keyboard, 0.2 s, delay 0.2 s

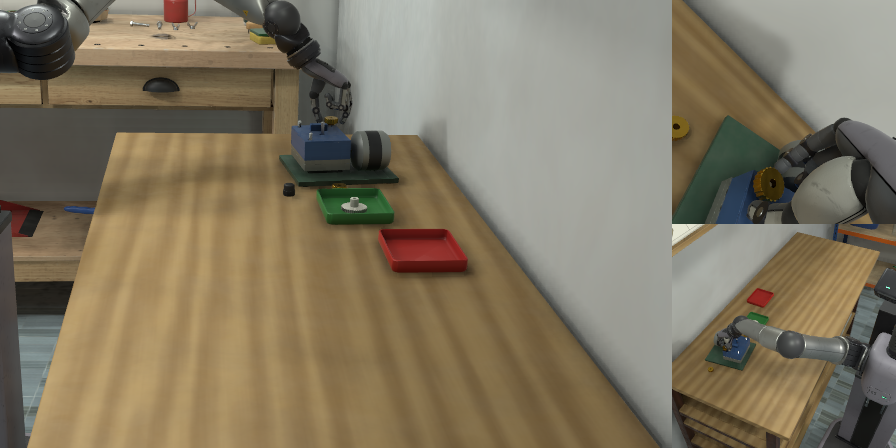R 10 456 1841, 0 100 1, 100 0 -6, 18, tips 13 18 104, 12 61 105, 5 36 62, -8 34 55. Base. Camera 549, 1 34 94, 100 -4 0

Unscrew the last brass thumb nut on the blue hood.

> r1 w1 e22
